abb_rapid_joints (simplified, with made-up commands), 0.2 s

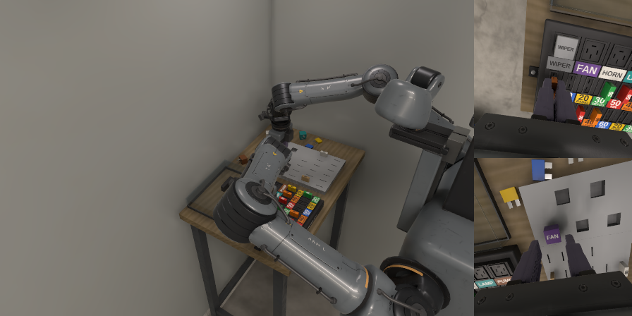R joints 117 16 -132 65 -69 38 -49, 625 -215 84, 0 0 -100, 10 -100 0, 39. L joints 123 18 -119 102 -67 27 -3, 479 86 86, 1 0 -100, 11 -99 0, 8. Torso joints 380. Base. Camera 21 652 948, 53 -55 -64, -76 -65 -7
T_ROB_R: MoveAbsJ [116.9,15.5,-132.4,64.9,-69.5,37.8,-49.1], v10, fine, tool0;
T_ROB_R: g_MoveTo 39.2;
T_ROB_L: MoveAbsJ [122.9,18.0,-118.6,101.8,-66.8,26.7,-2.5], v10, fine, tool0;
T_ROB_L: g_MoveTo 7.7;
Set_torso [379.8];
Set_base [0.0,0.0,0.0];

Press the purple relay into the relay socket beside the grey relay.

T_ROB_R: MoveAbsJ [117.0,15.6,-132.4,65.0,-69.4,37.7,-49.1], v10, fine, tool0;
T_ROB_L: g_MoveTo 0.0;
